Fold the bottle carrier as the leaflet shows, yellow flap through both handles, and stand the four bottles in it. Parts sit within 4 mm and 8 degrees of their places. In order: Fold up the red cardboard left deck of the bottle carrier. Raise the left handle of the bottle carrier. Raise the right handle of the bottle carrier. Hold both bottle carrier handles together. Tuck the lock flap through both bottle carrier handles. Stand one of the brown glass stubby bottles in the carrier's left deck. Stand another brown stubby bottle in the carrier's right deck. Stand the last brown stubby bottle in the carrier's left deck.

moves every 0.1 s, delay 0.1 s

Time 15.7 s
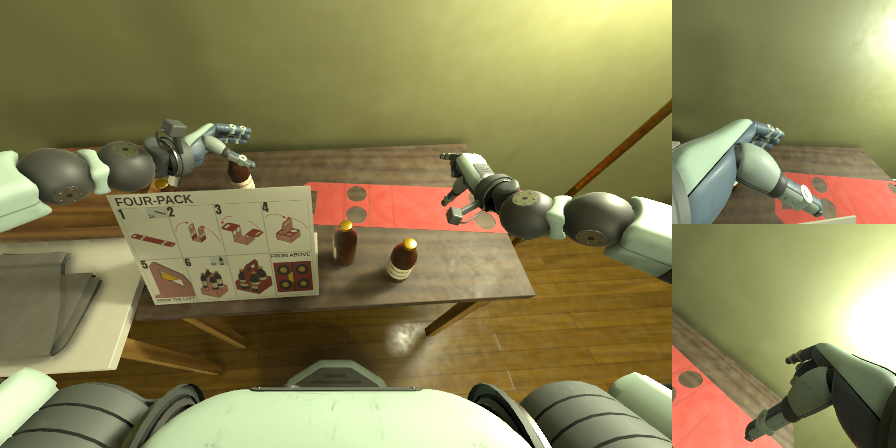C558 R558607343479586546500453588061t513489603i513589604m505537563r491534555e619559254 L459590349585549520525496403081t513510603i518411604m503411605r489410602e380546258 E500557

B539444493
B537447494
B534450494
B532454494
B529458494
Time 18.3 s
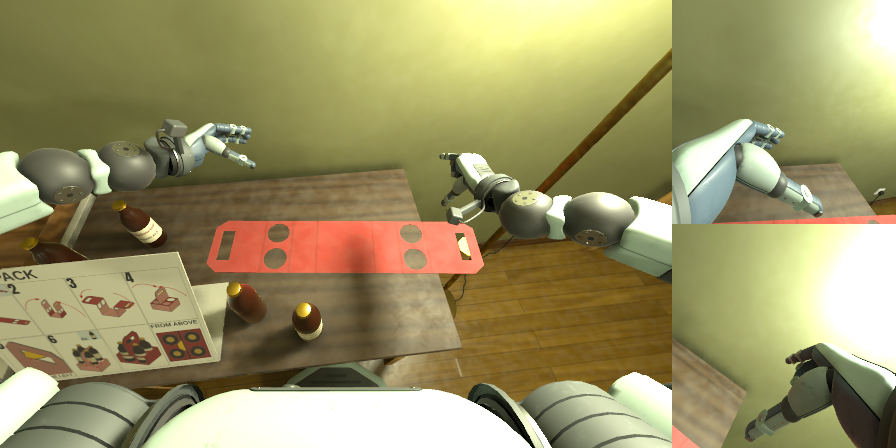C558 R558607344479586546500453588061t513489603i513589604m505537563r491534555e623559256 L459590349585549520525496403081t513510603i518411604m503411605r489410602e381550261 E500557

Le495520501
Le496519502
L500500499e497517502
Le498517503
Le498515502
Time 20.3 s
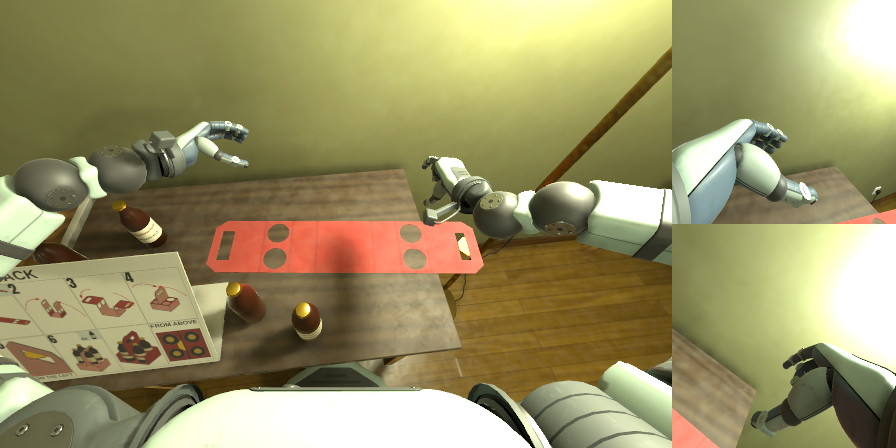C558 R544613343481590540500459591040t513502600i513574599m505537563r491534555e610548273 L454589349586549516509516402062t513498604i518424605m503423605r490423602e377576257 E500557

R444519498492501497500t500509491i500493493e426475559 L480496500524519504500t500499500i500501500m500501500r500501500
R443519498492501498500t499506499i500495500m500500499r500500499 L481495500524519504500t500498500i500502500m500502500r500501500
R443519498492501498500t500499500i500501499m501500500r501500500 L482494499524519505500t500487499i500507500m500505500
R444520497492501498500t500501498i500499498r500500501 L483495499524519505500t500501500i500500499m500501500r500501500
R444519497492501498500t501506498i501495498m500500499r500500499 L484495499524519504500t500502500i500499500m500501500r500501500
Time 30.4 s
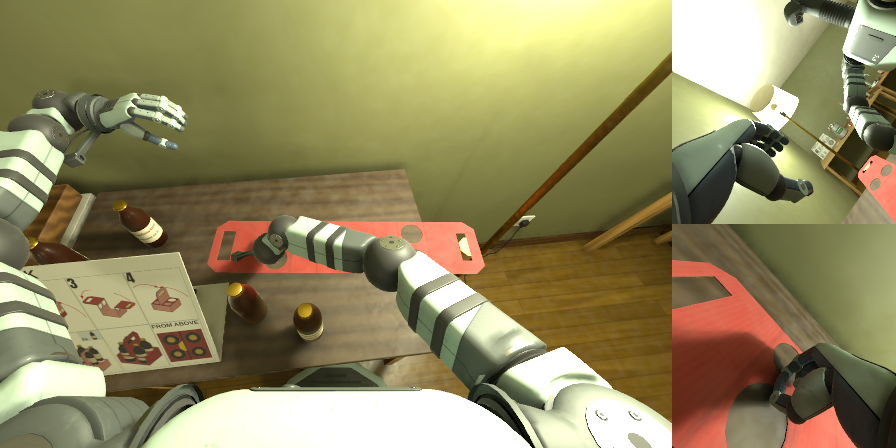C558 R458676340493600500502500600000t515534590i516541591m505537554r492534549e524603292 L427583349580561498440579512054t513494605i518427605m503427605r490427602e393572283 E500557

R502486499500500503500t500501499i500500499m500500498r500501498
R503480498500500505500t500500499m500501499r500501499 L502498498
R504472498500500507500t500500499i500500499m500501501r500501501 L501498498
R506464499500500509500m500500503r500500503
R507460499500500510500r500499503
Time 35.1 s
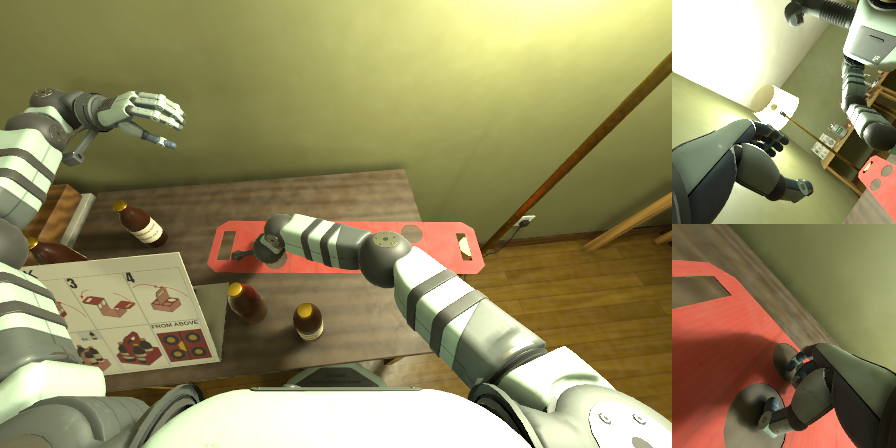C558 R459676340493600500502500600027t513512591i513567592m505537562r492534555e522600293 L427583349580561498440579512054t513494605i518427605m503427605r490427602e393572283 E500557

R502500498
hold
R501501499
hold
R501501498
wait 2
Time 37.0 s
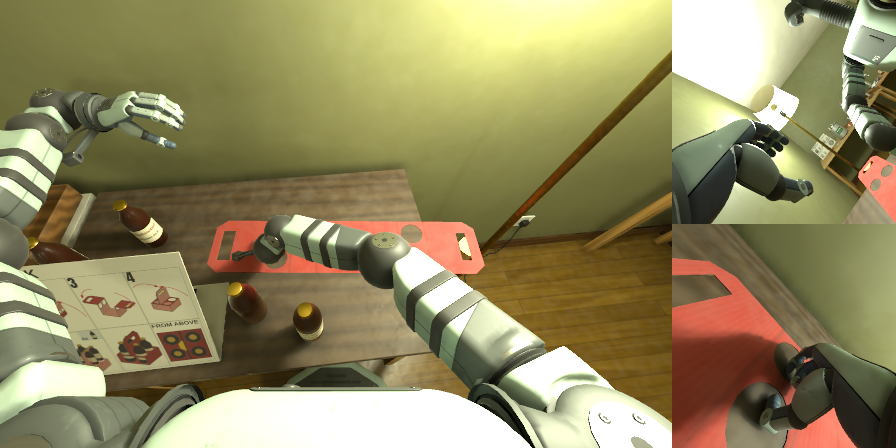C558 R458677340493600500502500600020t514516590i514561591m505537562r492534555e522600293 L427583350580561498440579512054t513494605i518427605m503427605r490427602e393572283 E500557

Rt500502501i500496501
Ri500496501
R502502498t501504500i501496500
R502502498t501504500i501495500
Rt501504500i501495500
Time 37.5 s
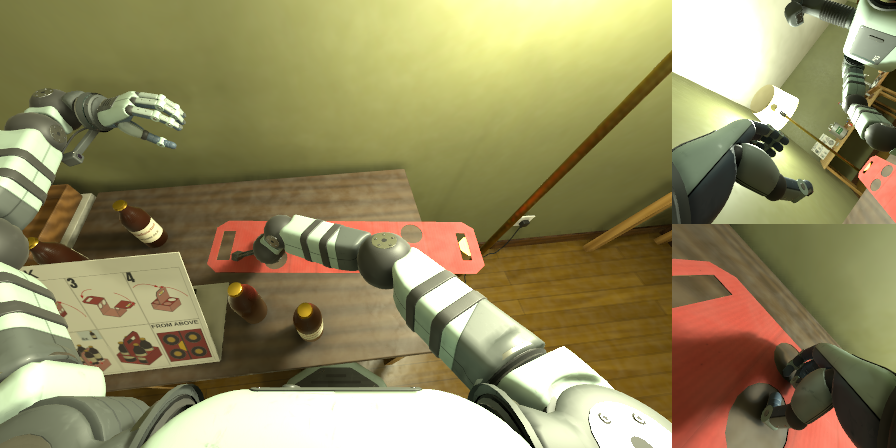C558 R458677340493600500502500600014t514520590i515555591m505537562r492534555e521600293 L427583349580561498440579512054t513494605i518427605m503427605r490427602e393572283 E500557

Rt500504501i500496501
Ri500496501
Rt500504500i500496500
Ri500495500
Rt501506498i501494497m500500499r500500499
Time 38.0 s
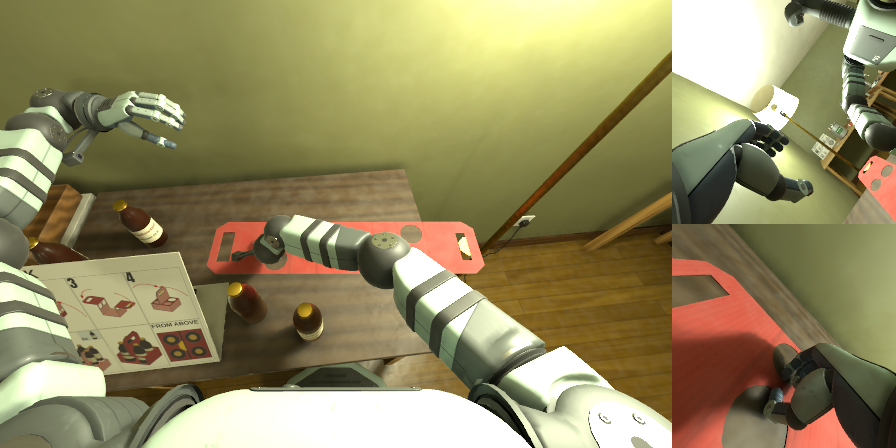C558 R458677340493600500502500600007t514523591i515550592m505537562r492534555e521600293 L427583350580561498440579512054t513494605i518427605m503427605r490427602e393572283 E500557

Rt502514494i503487492m500500497r500500497
R502502499t502520489i504482487
Rm500500497r500500498
Rt503521489i505480487m500500497r500500498
Rr500500498
Rm500500497r500500498
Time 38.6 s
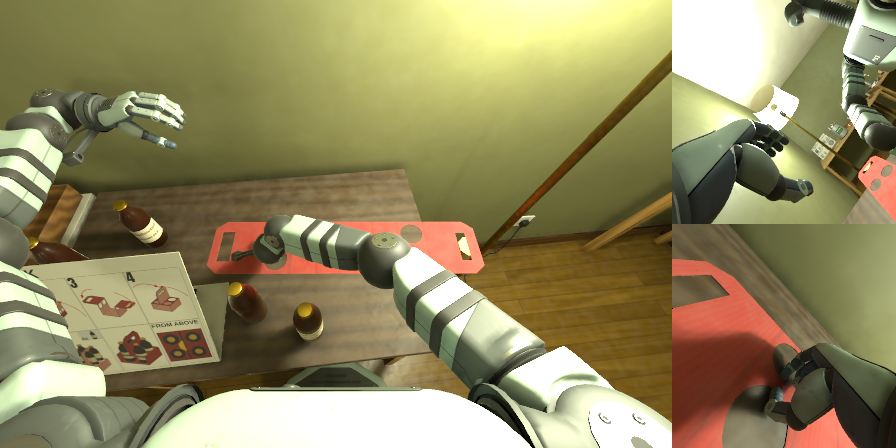C558 R458676340493600500502500600007t514524591i515550592m506537557r492534551e521600293 L427583350580561498440579512054t513494605i518427605m503427605r490427602e393572283 E500557

R502502499
Ri505480486m500500498r500500498
R502501499m500500498
R502499499500500501500
R502497499m500501498r500501498 L501500498
R502493499501500502500 L502501498
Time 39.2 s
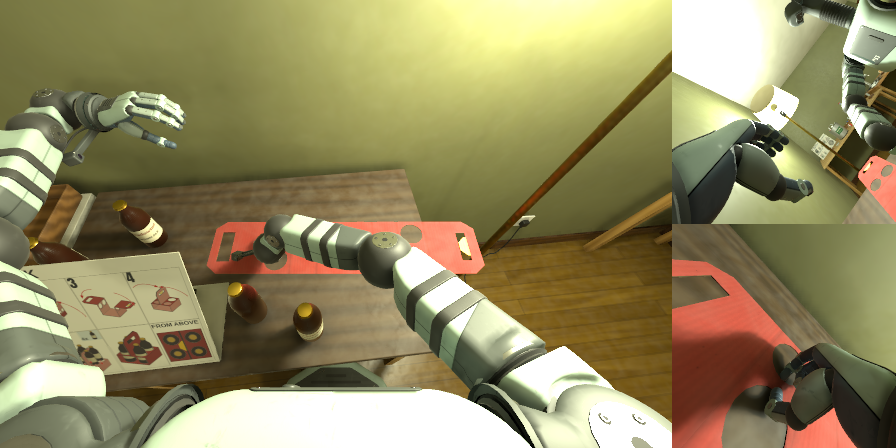C558 R458676340492600500502500600007t514524592i515550593m506537554r492534549e523600293 L427583349580561498440579512054t513494605i518427605m503427605r490427602e393572283 E500557

R502487498501500503500 L502501497
R503481498500500505500
R505473499500500507500t503521487r500501499 L502500498
R506465499500500509500
R508460499500500510500
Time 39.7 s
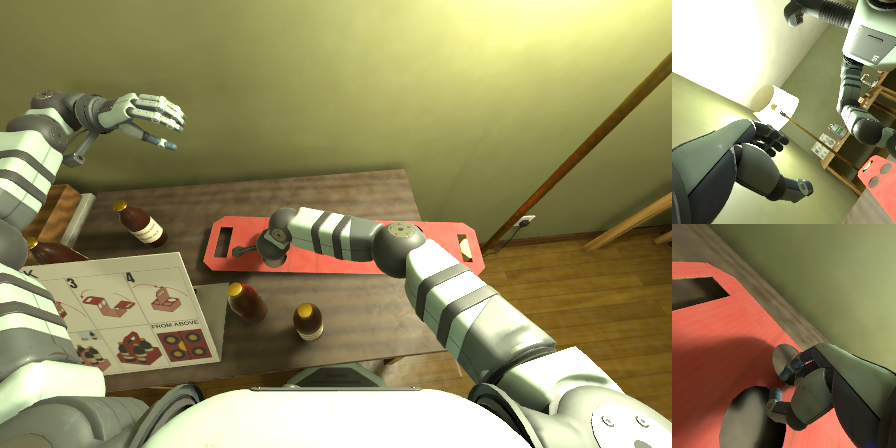C558 R459667340484599500501500600007t514524592i515549593m506538553r492536547e532597298 L427584349580561498440579512054t513494605i518427605m503427605r490427602e393572283 E500557

R509459498500500511500e529492511
R510459498500500511500e529494509
R511459498500500511500e528494507
R513459499500500511500
R514460499500500511500 L501499498
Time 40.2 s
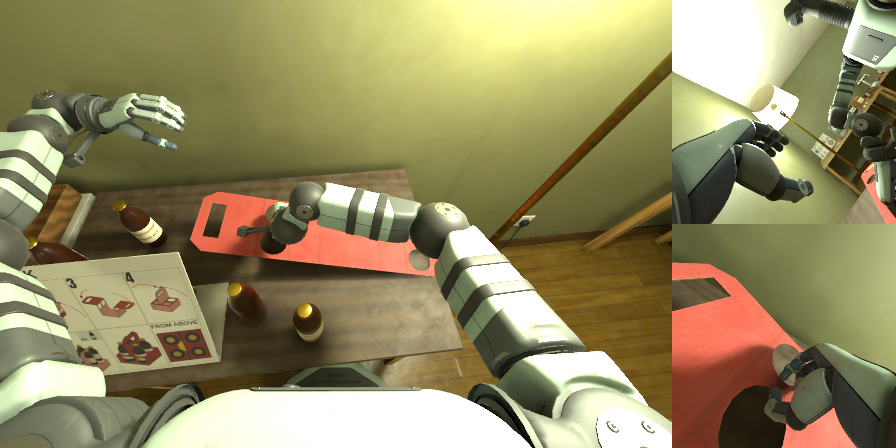C558 R463648340467594501502500600007t514524592i515549593m506538553r492536546e545593302 L427584349580561498440579512054t513494605i518427605m503427605r490427602e393572282 E500557

R516461498500500511500
R518461498500500511500
R519463498500500511500e529496500
R518466498500500510500e525498498
R514474498500500507500
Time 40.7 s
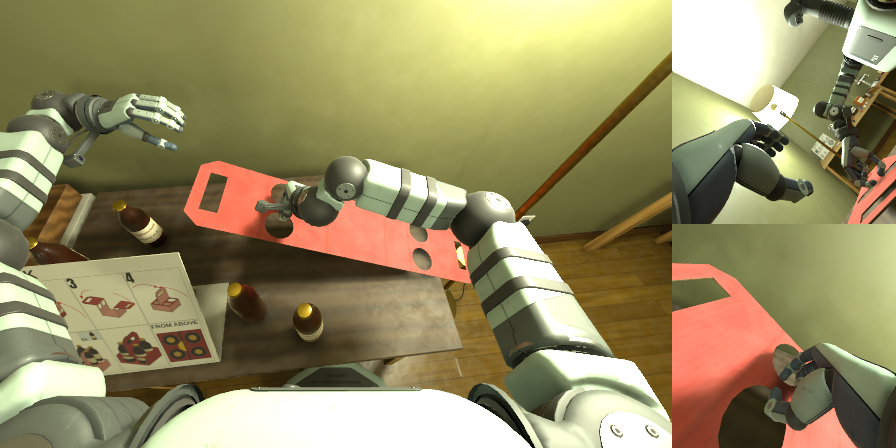C558 R471625339447585501502500600007t514524592i515549593m506538553r492536546e563589304 L427583349580561498440579512054t513494605i518427605m503427605r490427602e393572282 E500557

R510482499500500505500
R505491499
hold
hold
hold
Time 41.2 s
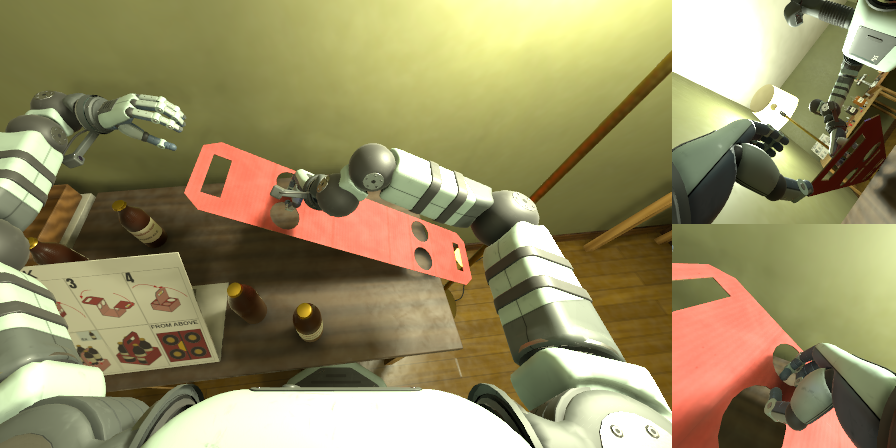C558 R474619339442582501502500600007t514524592i515549593m506538553r492536546e566588304 L426584349580561498440579512054t513494605i518427605m503427605r490427602e393572282 E500557

hold
L505503497
L509508495t500499500i500501500m500502500r500502500
L516514494500501499500t500496500i500505500m500505500r500505500
L521519494500502498500t500492500i500508500m500508500r500508500
L524520496t500490500i500510500m500510500r500510500
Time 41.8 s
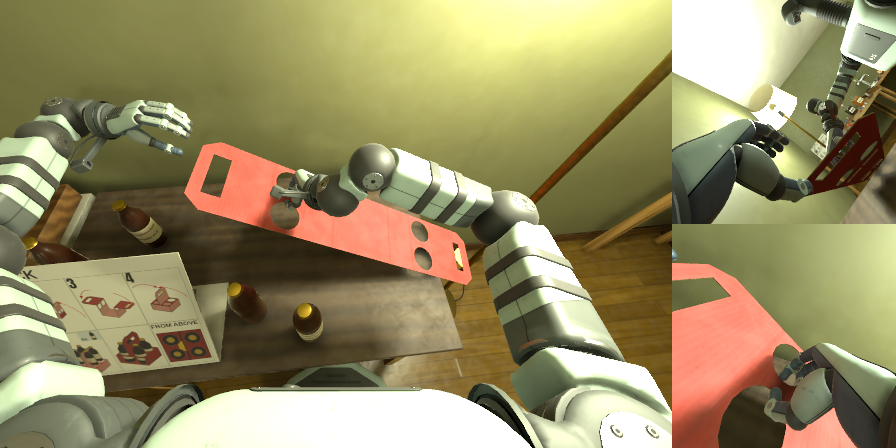C558 R474619339442582501502500600007t514524592i515549593m506538553r492536546e566588304 L431588348580560497441580513048t513491605i518430605m503430605r490430602e391575281 E500557

L525519497t500489500i500511500m500511500r500511500
L526517497501500499500t500490500i500511500m500511500r500511500
L525516497t500490500i500506500m500505500r500505500
L523515498t500496500i500505500m500505500r500505500
L521514498t500500499i500502500m500501500
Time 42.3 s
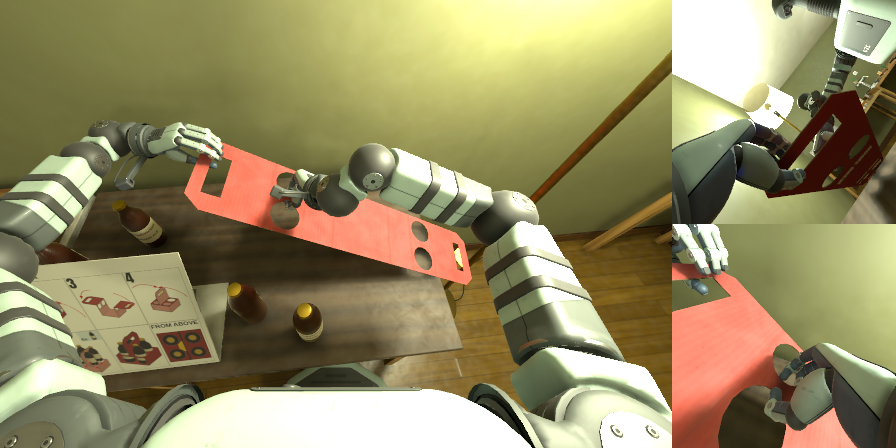C558 R474619339442582501502500600007t514524592i515549593m506538553r492536546e566588304 L443598347581558497443581514019t513476605i518444606m504444605r490444602e391580281 E500557

L518511498t500492497i500507498m500505499
L514509498t500498500i500501500m500501500
L510505499t500495499i500503499m500502499
L507502499t501489497i500507498m500503499
Lt500502500i500499500m500499500
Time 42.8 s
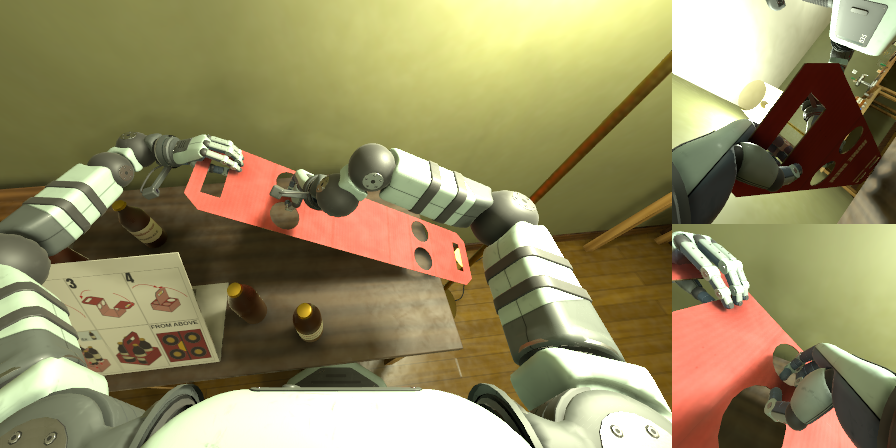C558 R474619339442582501502500600007t514524592i515549593m506538553r492536546e566588304 L450603347581558497443581514010t513471603i518450605m504448605r490447602e392581281 E500557

Lt499505502i500496501
Rt502521486 L501499498i500497502m500500501r500502500
Lt500503501i500503501m500504501r500505500
Li500505500m500505500r500505500
Li500507500m500506500r500505500
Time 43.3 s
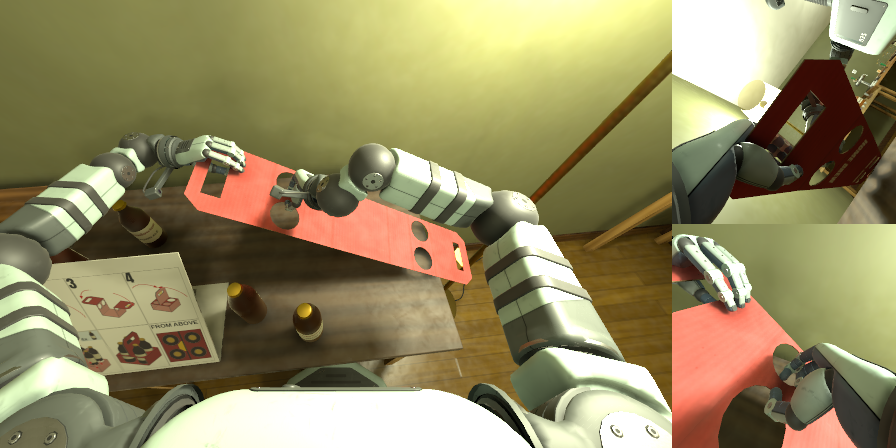C558 R474619339442582501502500600007t514524592i515549593m506538553r492536546e566588304 L451603347581558497443581514012t512474605i518449606m504449606r490449602e392581281 E500557

Li500506500m500506500r500505500
Li500505500m500505500r500505500
Lt500493499i500504498m500501499r500504500
Lt502480493i499511495m500504497r500506500
Lt504469485i498518490m500507495
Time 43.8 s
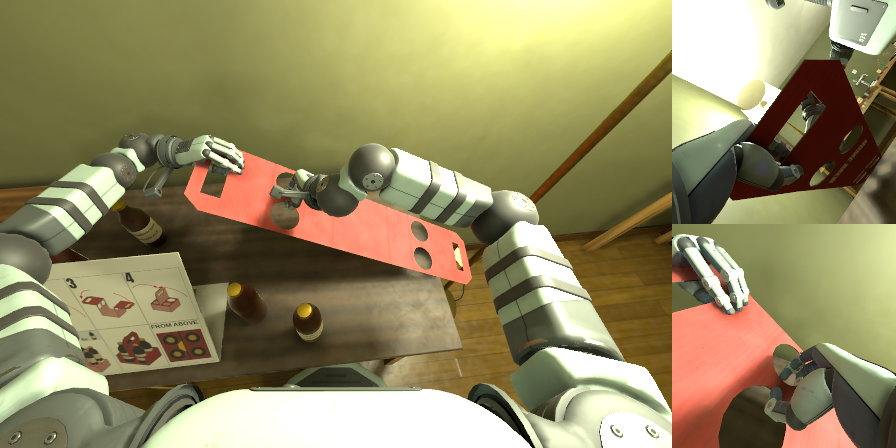C558 R474619339442582501502500600007t514524592i515550593m506538553r492536546e566588304 L451603347581558497443581514001t513471604i518457605m504457605r490457603e392581281 E500557

Lt504469482i498521488m501508495
Lt504471483r501507496
Lt504470483i498522488m501508496
hold
hold
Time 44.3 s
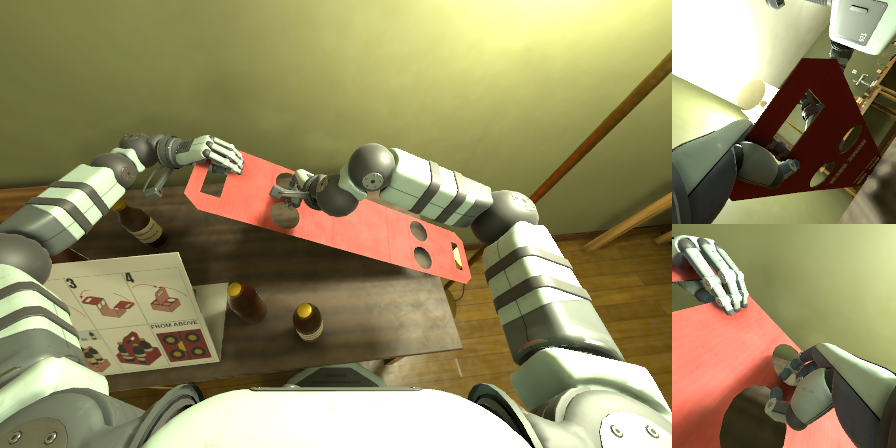C558 R474619339442582501502500600007t514524592i515550593m506538553r492536546e566588304 L451603347581558497443581514000t513467603i517458605m506459603r489461602e392581281 E500557

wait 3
L500499499
hold
hold
Li498521488m498508495r502505498
hold
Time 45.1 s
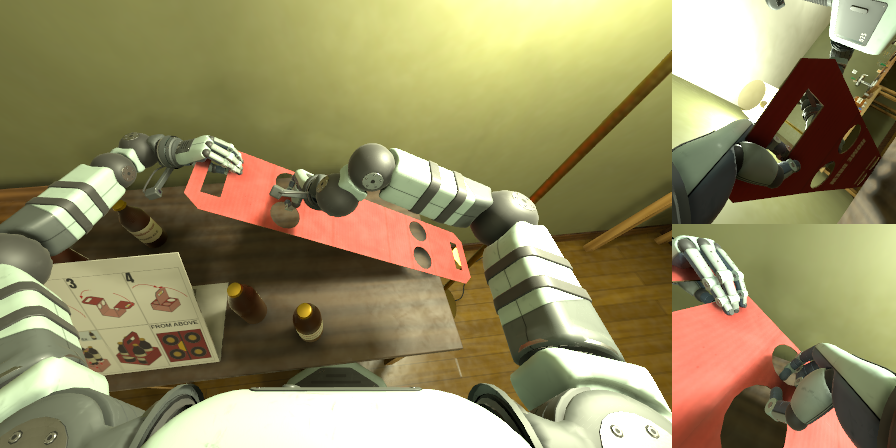C558 R474619339442582501502500600007t514525592i515550593m506538553r492536546e566588304 L450603347581558497443581514000t513468603i517459605m506459604r489462602e392582281 E500557

R501500499 L501500499
Re501500499 Lm500506496e503497503
Re503498497 Le504493504
Re504495497 Le505491504
Re504495497 L501500498t503469482m501505497r502505497e505492504
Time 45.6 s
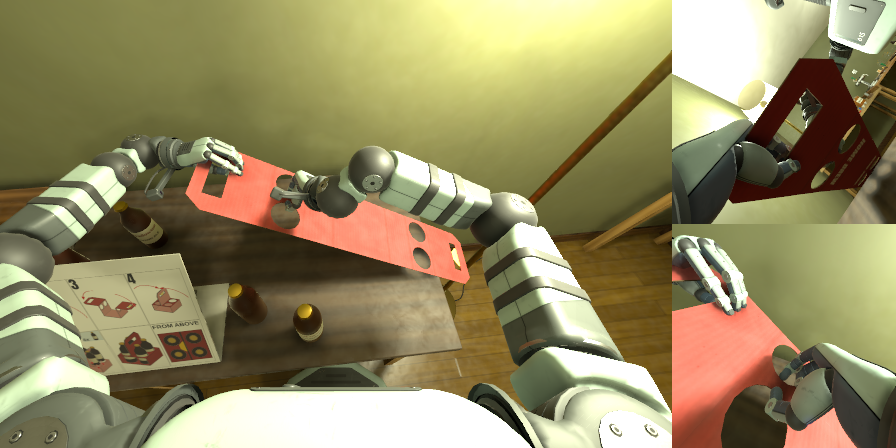C558 R474622340442582501502500600007t514525592i515550593m506538553r492536546e567590303 L451606347581558497443581514000t513468603i518459605m503460603r489462602e393582282 E500557

R501499498e503496497 L501499498e505494504
Re502497498 Le503496503
hold
Lr501504498
hold
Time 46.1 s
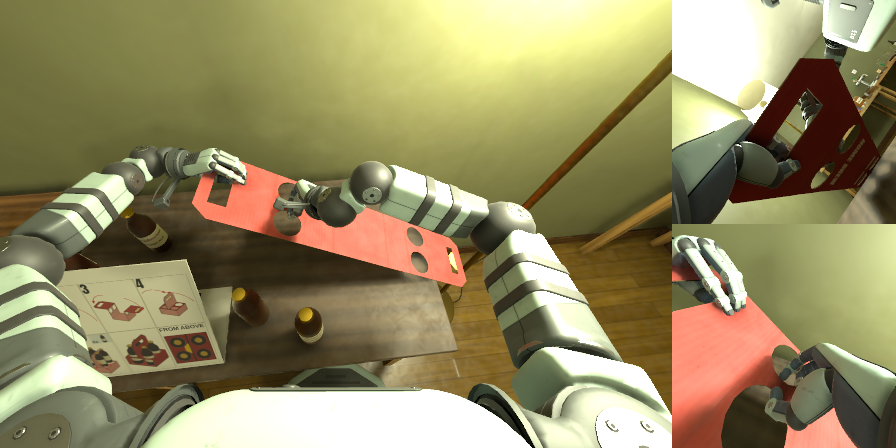C558 R474627339442582501502500600007t514525592i515550593m506538553r492536546e568593302 L450611347581558497443581514000t513468603i518459605m504460603r490462602e394585282 E500557

hold
L500498498
R499499497t502521486i505479484 L499498498500501500500
R498499496500501500500 L498498497
R497499495500502500500 L497499496500502501500
R496499494500502500500 L496499496
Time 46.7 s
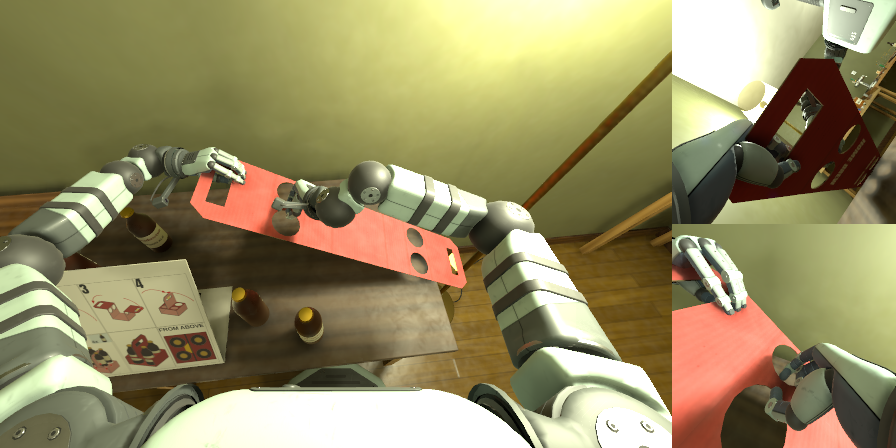C558 R473627339442582501502500600007t514525592i515550593m506538553r492536546e567593302 L450611346581558496443581514000t513468603i518459605m504460603r490462602e394584282 E500557

R496499494501502500500t501517489i503483488 L496499496500502500500
R497499495t500506497i501494497 L497499496
R498499496500501500500t500499500i499500500 L499499497
Ri500501500
Rt500498500i500501500
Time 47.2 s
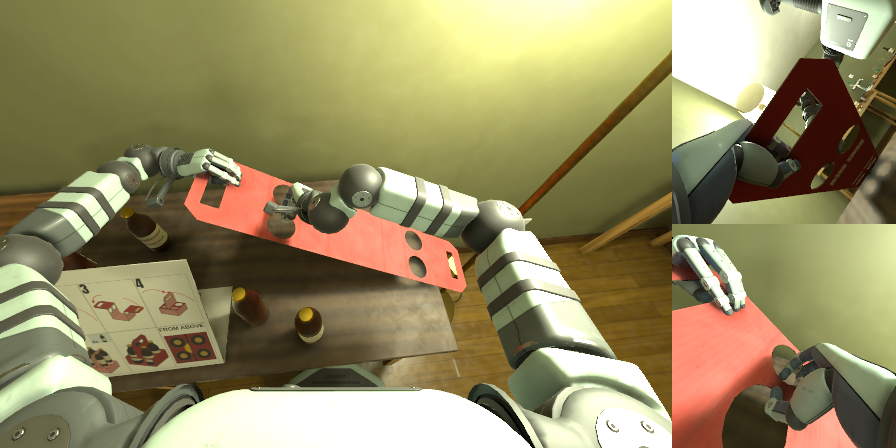C558 R471627337442582503505500600007t514524592i515550593m506538553r492536546e563593303 L448611345581558494443581516000t513468603i518459605m504460603r491462602e394584282 E500557

Ri500502500
Rt500497500i499504500
R503497499t500495499i499507499m500499504r500499504 L500499499
R505494499t499493499i499509498m500500505r500498505 L499499499
R510491498500499500500i499507498m500500505r500498506 L497499499
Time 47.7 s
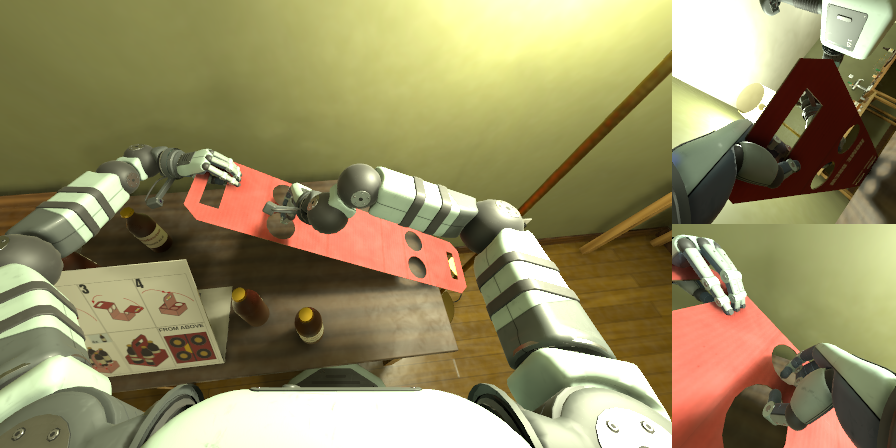C558 R471626337442582503505500600015t514519591i514556593m506537555r492535549e564592303 L447611345581558494443581516000t513468603i518459605m504460603r491462602e394584282 E500557

R516491498501497499500t500504499i500498499m500499507r500499506 L496500498
R528498497502492496500e530500495 L495500498
R540507497504486493500t501505500e545504488 L494499499
R551516496505480491500t500501500e555506479 L494498499499501499500
R557521496506477489500t501506498i501493497m500500498r500500499e558504474 L494498499
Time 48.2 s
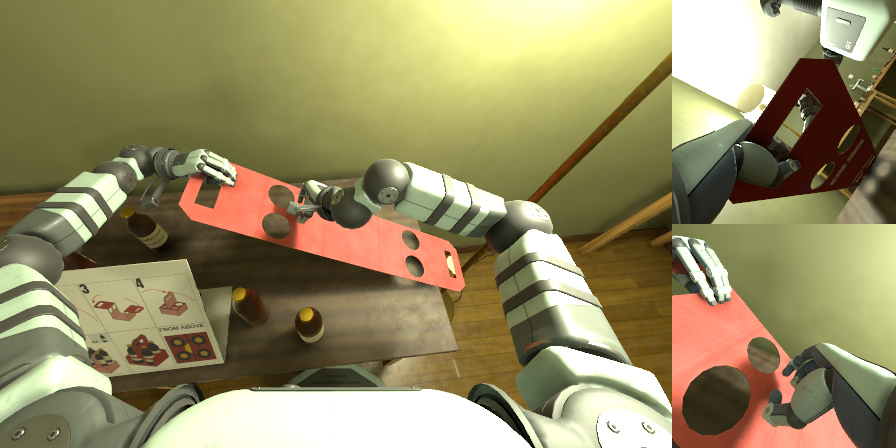C558 R485626336448586498490496599012t514521590i514556591m506536563r492534555e582592298 L444611346581558494443581516000t513468603i518459605m504460603r491462602e394584283 E500557

R559524495507475489500t500501500i500500501m499500500r500501500e554504469 L493499499
R558525495507474488500t500502499i500497499r500500499 L491498499500500499500t502470483m500505498r500504497
R558525495507475488500t500499501i499503501m500500501r500500501 L491498499
R558525496507475488500t500499501 L492499499500500499500
R558525495507475488500e526495475 L492498499500500499500
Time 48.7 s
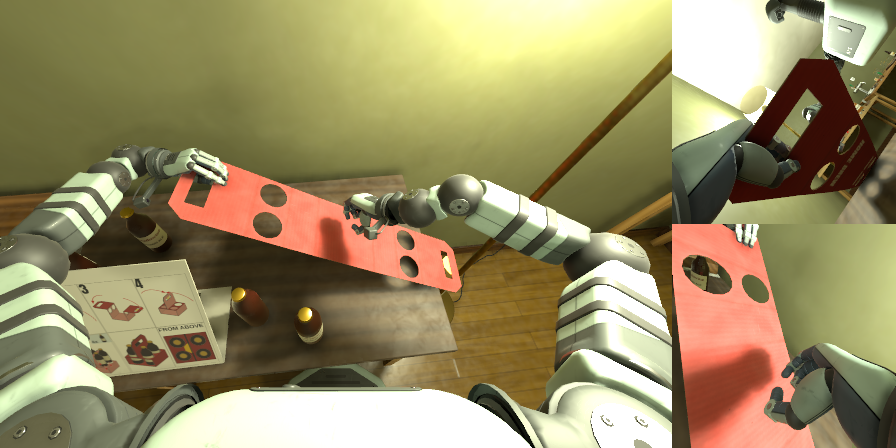C558 R516640334470595491447492585009t514524590i515554591m505536562r492534555e605591282 L439611346582557493445582515000t513468603i518459605m503460603r489462601e395585283 E500557

R558525495507475488500e521495478 L492498499499500499500
R557525495506476489500e516494483 L493499499
R553523496506477489500e512493487 L493499499500500499500
R541517496505482491500e507495492 L495498499500500499500
R527511497504488494500 L496499499
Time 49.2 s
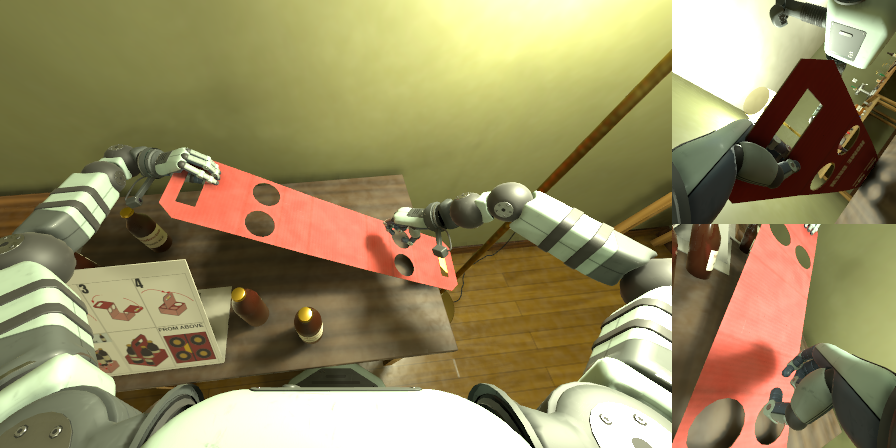C558 R545653332493600494416498554010t514523591i514556591m505536562r492534556e613588273 L435610346583555493446583514000t513468603i518459605m503460604r489462601e396586284 E500557

R513505498502494497500
hold
hold
hold
hold
hold
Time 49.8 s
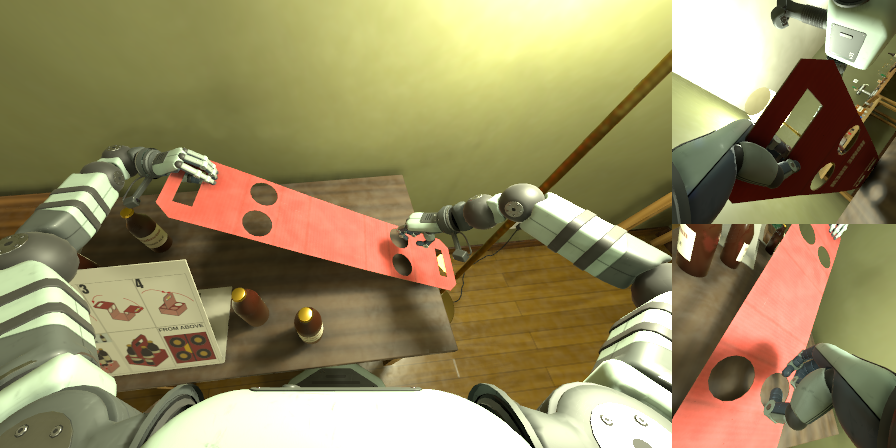C558 R550655332497600496412500548010t514523591i514556591m505536562r492534556e614587272 L434611346583555493446583514000t513468603i518459605m503460604r489462601e396586285 E500557

R499500499
hold
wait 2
R500505499 L501500498
R500513499 L503501498500500502500
R500525499 L504503498500501504500
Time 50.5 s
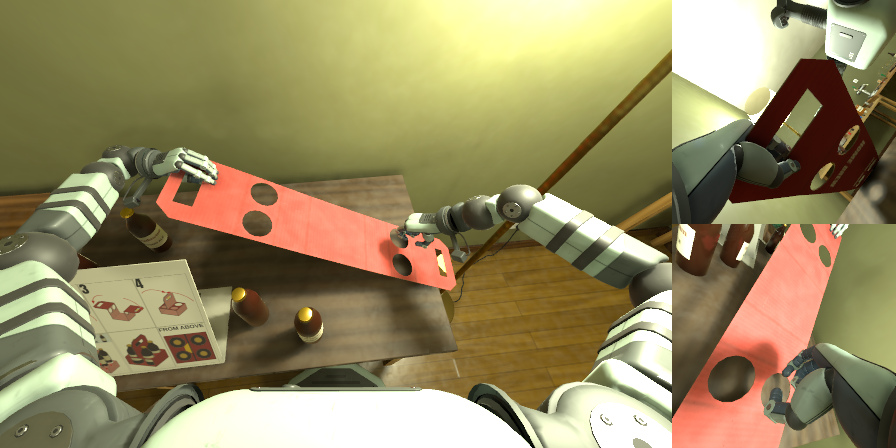C558 R550658332497600496412500548010t514523591i514556591m505536562r492534556e613588273 L435611346583556493445583514000t513468603i518459605m503460604r489462601e396586285 E500557

R501533500500500500500 L505505498500501505500
R501539500 L506506498500500505500
R501540501e488521506 L508505497500500506500t501470483m501505497r501503498
R500536500e489520504 L509500497501501506500
R500530499e490516504 L512493498501501506500
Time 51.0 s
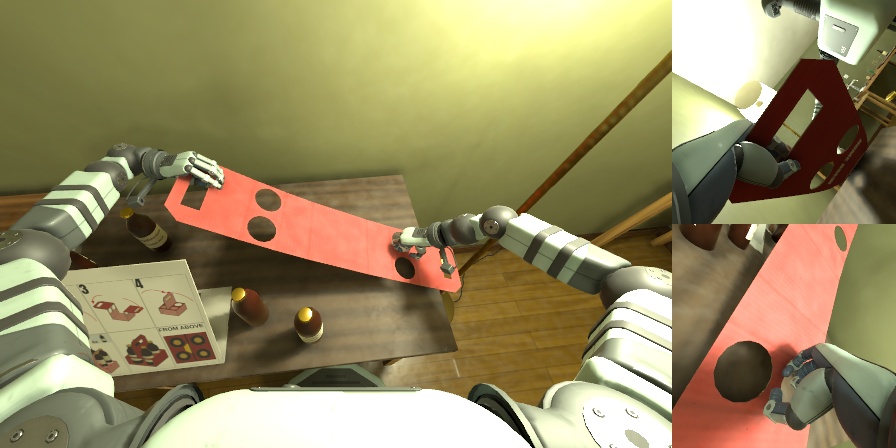C558 R550677332497600495412500548010t514523591i514556591m505536562r492534556e609597274 L438614346577564492438577515000t513468603i518459605m504460603r489462601e395583284 E500557

R501520499e492510504 L518482498500500506500
R501513498e494507503 L525472497500500507500
R500506499e496504503 L534462496501500508500
R501504498e497503502 L542456496501500510500
Ri500501501 L548453497500500511500
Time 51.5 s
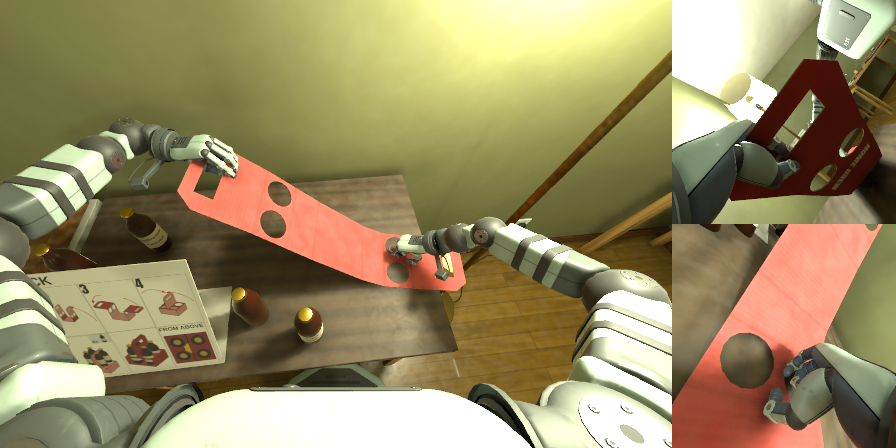C558 R550683332497600496412499548010t514523591i515555591m505536562r492534556e607600275 L452599345567574492428567516000t513468603i518459605m504459604r489461601e392568283 E500557

L552454497500500511500
R501501499499500499500 L556457497501500511500
L558460496501500511500
L560464496501500511500
L562467496501500511500
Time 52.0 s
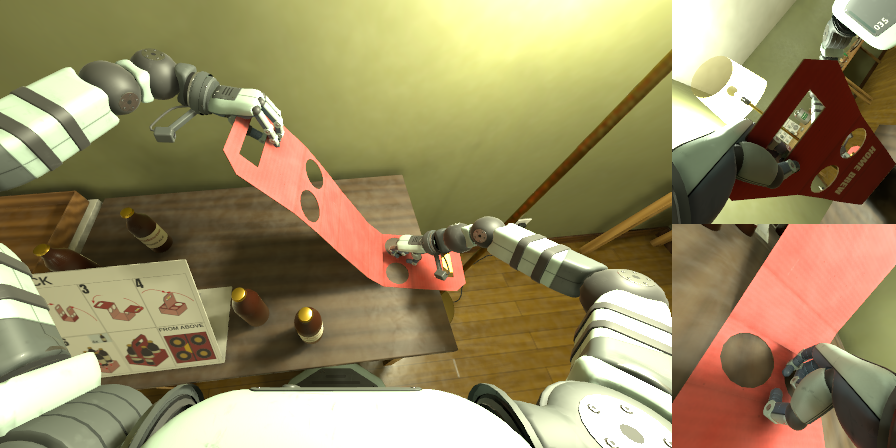C558 R550683332498600495412500548011t514523591i515556591m505536562r492534556e607600276 L481579343550586493415550517000t513468603i518459605m504459604r489461601e403548288 E500557

L564471496501500511500
L565475496500500511500
Ri499500502 L566480496500500512500
L562484496501499512500
L545489496501499509500
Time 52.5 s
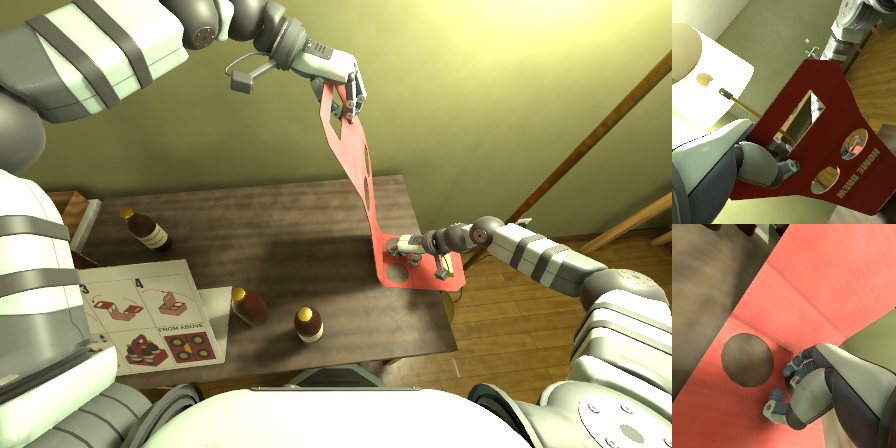C558 R550683332498600495412500548011t514523591i514556592m505536562r492534556e606600276 L513567341529595494406530517000t512468603i517459605m504459604r489461601e430533294 E500557

L521495497m500506496
L484502500500500496500
Ri499500500 L452509502500500490500e455519499
L434514503499500487500e441528495
L431518502499500486500
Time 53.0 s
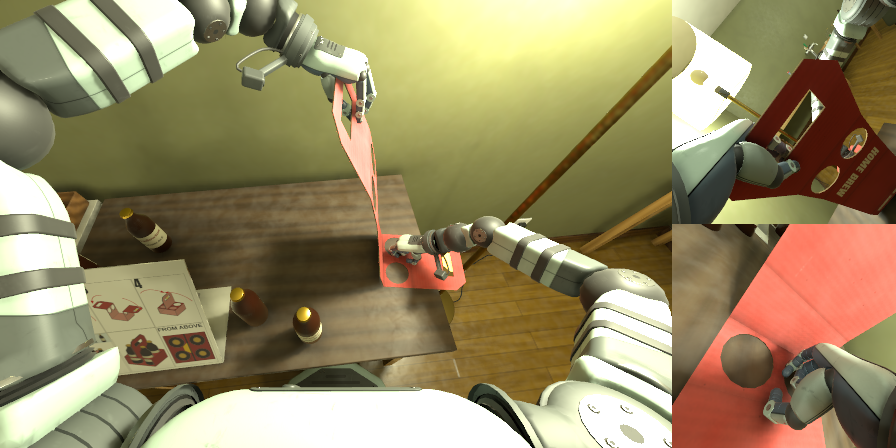C558 R549683333498600495412500548010t514523591i514556592m505536562r492534556e606600276 L504570342536593494408536517000t512468603i518459605m504459603r489461601e420538293 E500557

L435523501499500487500
R501499498t500499500i499502501 L438526500500500488500
R501493498t500495500i499507500 L440529501500500489500
R500482498t499492501i498511500 L441532501499500489500
R499463498t499490500i499511499 L442538501499501489500
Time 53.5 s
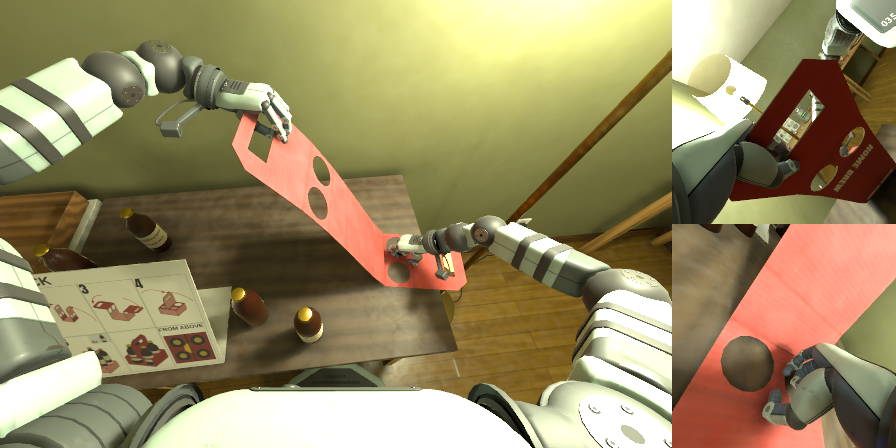C558 R550680332498600495412501548018t514519591i514562592m505536562r492534556e608598275 L472583344555583494418556516000t513468603i518459605m504460603r489461601e398553285 E500557

R500448498501499501500t499489501i499510501 L444541501499501489500
R506441495502496503500t499489505i499509505e516477490 L450544501500500491500
R512442492503492506500t500489509i500509509 L456545500500500493500
R521447488504486510500t500490510i501506510 L464547500
R527452486506482514500i501503507 L469548500
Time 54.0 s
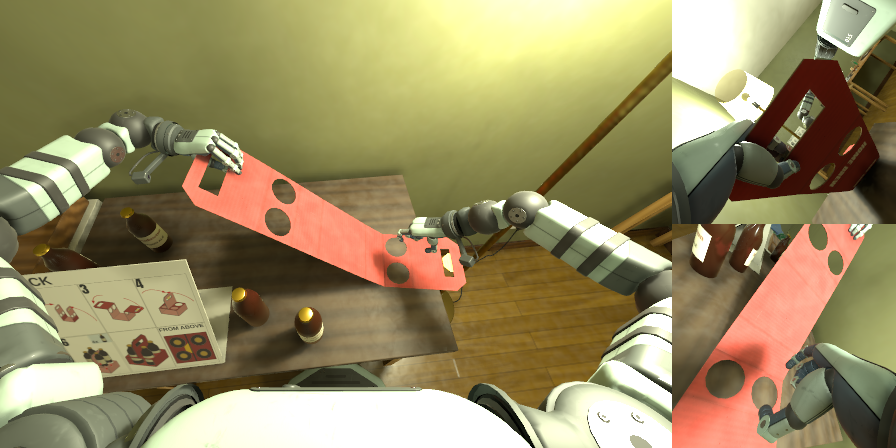C558 R553655330492600498409494540041t513503598i512577599m505536562r492534556e615588270 L449604345567574493428567516000t513468603i518459605m504460603r489461601e393568283 E500557

R531456484507479516500i500503503 L473549500500500501500
R531457485507479516500t500499501 L474548500500500502500
R531461486506480514500 L475545500500500503500
R530468487506482513500 L478540500500500505500
R528483490504488509500 L487530500500500510500
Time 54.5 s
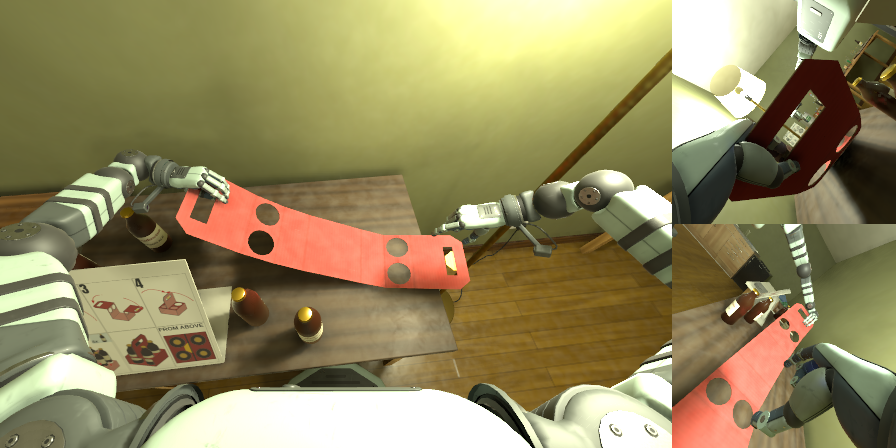C558 R569631322464593503407464501048t513498603i513581604m505536562r492534556e622577261 L433631346564576493425565516000t512468603i518459605m504459603r489461601e399585288 E500557

R526497493502493505500 L496518501501500514500
R525507495 L503509501501500516500
R523511497 L505505500501500517500
R518511498 L504503499501500514500
R511507499 L502501499501500509500
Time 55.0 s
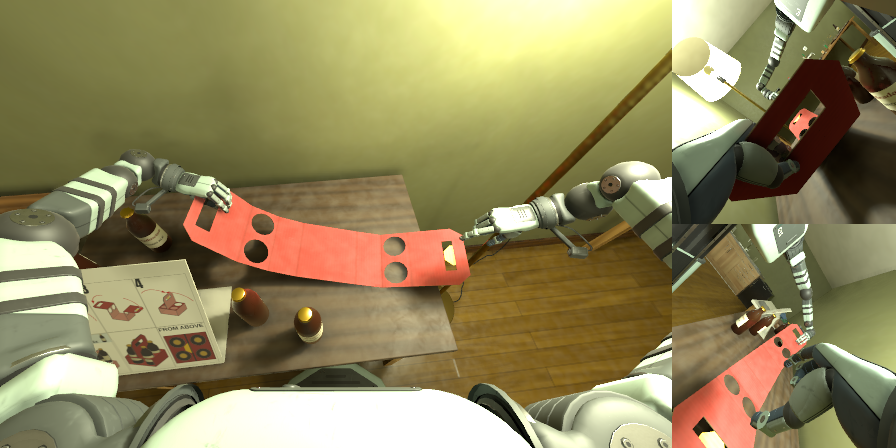C558 R582634320460591503409460494048t513498603i513581604m505536562r492534556e620575265 L433638347543590494411543517000t512468603i518459605m504459603r489461601e399576290 E500557

R505503499 L501501499500500505500
R501501498500500500500 L500500499500500502500
R499500498
L499499498
hold
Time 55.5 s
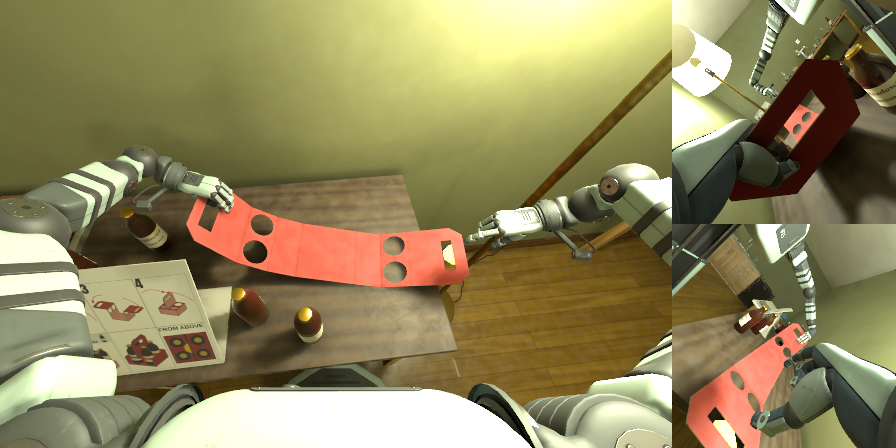C558 R583635320459591502409460494048t513498603i513581604m505536562r492534556e620574265 L433638347539592494410540517000t512468603i518459605m504459603r489461601e400574290 E500557

Rt500499501i501501501m500500504
Rt500496501i502504501m499501517r500499511
Rt500494500i504505500m498525536r499508532
Rt500493499i504506499m498546536r498538544
Rm499544522r498552533
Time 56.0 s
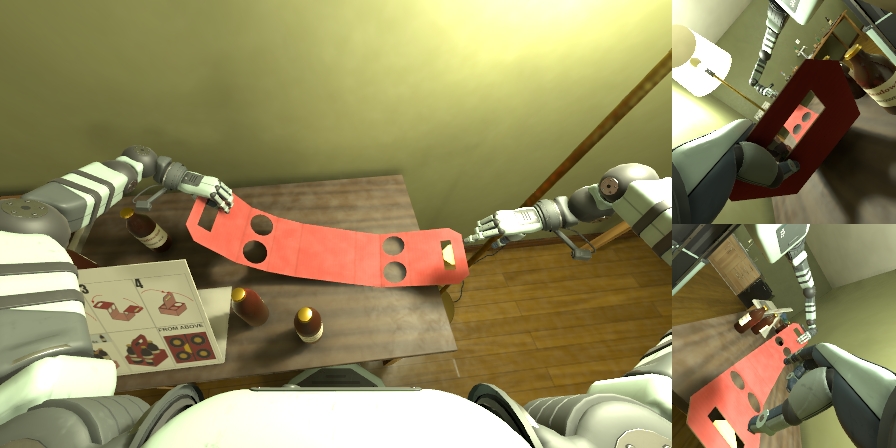C558 R583635320460591502409460494067t513492604i516586604m503558599r490543590e620574265 L433638347539592494410540517000t512468603i518459605m504459603r489461601e400574290 E500557

Rm500529507
Rm500515500r500523500
Rr500511498
hold
Rm500501500
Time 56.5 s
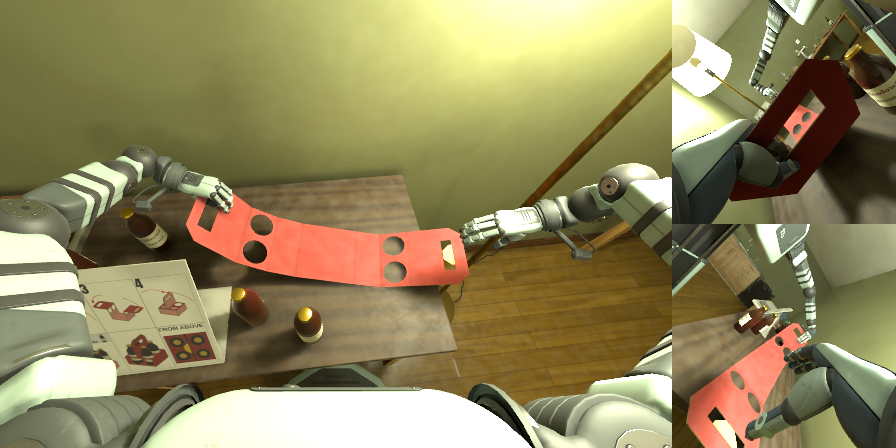C558 R583635320460591502409460494081t513490603i517589604m503589605r489589602e620574265 L433638347539592494410540517000t512468603i518459605m504459603r489461601e400574290 E500557

hold
hold
hold
hold
hold
hold
Lt503470483
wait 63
R502506499500500503500t500507501i500494501m500498500r500498500
R505514499500500506500t500510501i500490501m500494500r500494500
R510525500501500511500t500512501i500488501m500491500r500491500
R514535500501501515500t500511500i500489500m500490500r500490500
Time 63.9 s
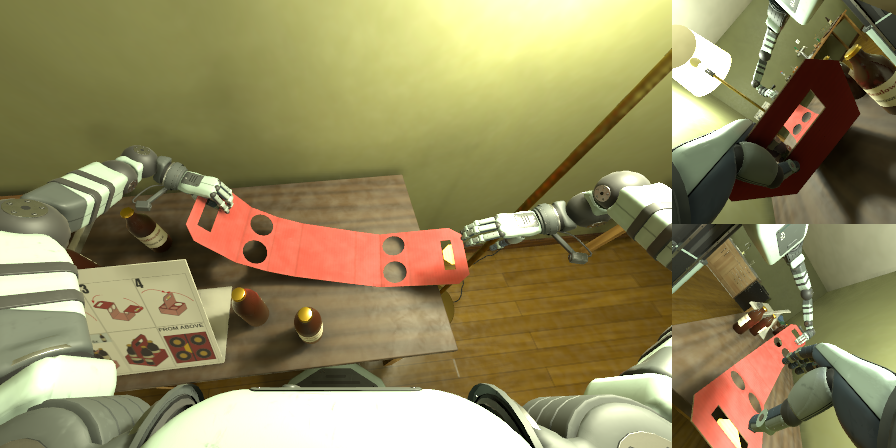C558 R584638321454589502411454494073t513497604i517581605m503586605r489586602e619574267 L433638347539592494410540517000t513468603i518459605m504459603r489461601e400574290 E500557

R516542499501501517500t500511500i500489500m500490500r500490500e484536519
R515543499502500517500t500512500i500489500m500489500r500489500e478551517
R508539498502499515500t500512500i500489500m500489500r500489500e473556514
R499535498501500511500t500512500i500489500m500489500r500489500e469555510
R487528498500501506500t500510500i500489500m500489500r500489500e478539503
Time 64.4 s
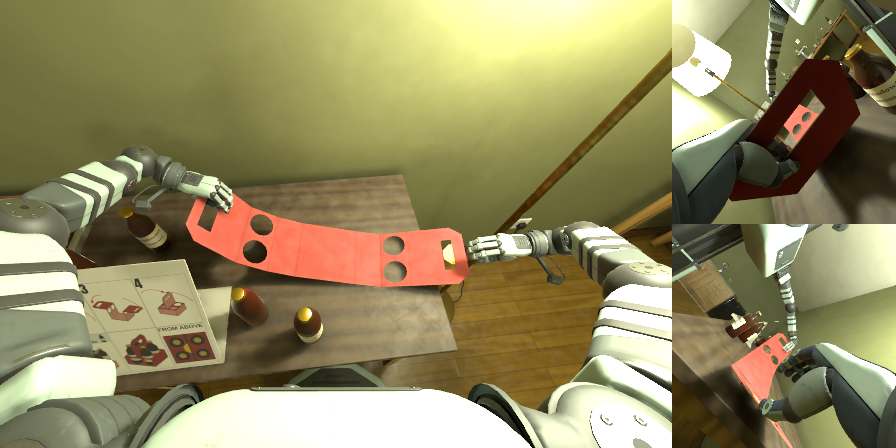C558 R589660321430571504429430493035t513516604i517562605m503567605r489567602e606599276 L433638347539592494410540517000t513468603i518459605m504459603r489461601e399574290 E500557

R478521498t500509500i500493500m500489500r500489500e491521498
R475512500t500502500i500496500m500489500r500489500e501506495
R475505500501500500500t500503500i500497500m500495500r500495500e505500494
R476500501t500499500i501500500m500500499r500496500e507496494
R477496501t501509498i500495499m500499499
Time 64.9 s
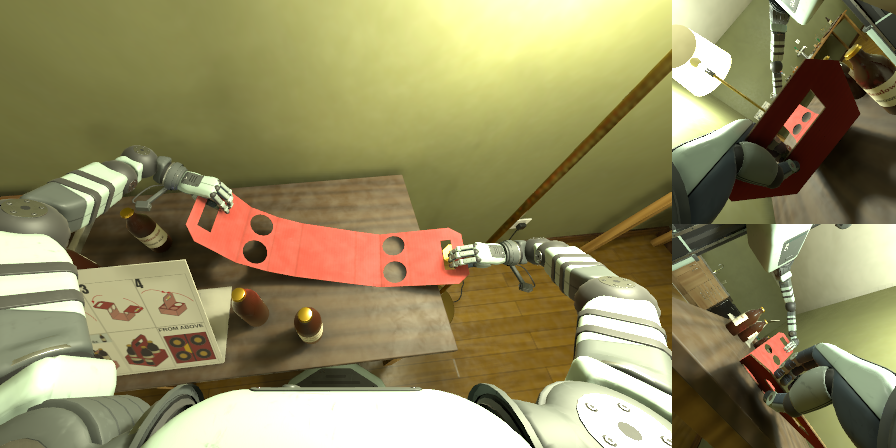C558 R578667321428569504430428493018t513523604i518554605m503555605r489554602e607603273 L433638347539592494410540517000t513468603i518459605m504459603r489461601e400574290 E500557

R478494501t499500500i500499500m500499500r500499500
R478494500t500501500m500501501
R480494500t500504499i500498499m500499500r500496500
R482494500500500499500t501506498i500497499
R487493500t501507498i500496499m500498499
